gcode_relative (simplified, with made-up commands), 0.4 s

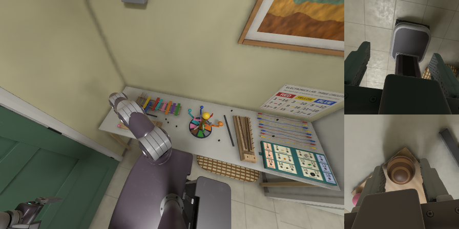R 523 -485 38, 15 -8 -98, -48 -88 0, 56. L 423 159 312, 0 0 -100, 0 -100 0, 94. Base. Head -75 58. Camera -39 -69 923, 14 -51 -85, -97 -26 0

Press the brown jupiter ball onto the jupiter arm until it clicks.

T1 G91 G1 X0.2 Y0.5 Z-6.2
